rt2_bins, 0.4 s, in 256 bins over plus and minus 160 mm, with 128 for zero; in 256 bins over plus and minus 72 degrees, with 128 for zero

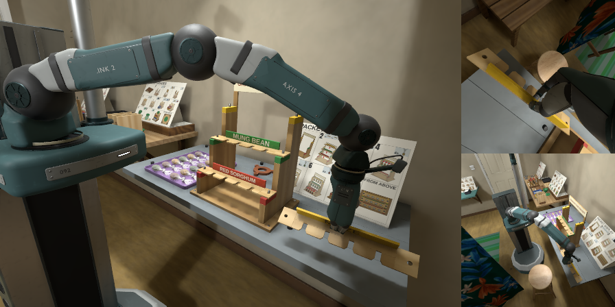R 661 320 113, 4 58 -81, -11 -80 -58, 0, tips 16 37 123, 16 54 124, 6 45 63. Base. Camera 646 -222 446, -46 82 -33, 86 50 4

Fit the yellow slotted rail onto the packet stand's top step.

0 128 129 151 128 128 128 255 128 128 128 128 128 128 128 128 128 128 128 128
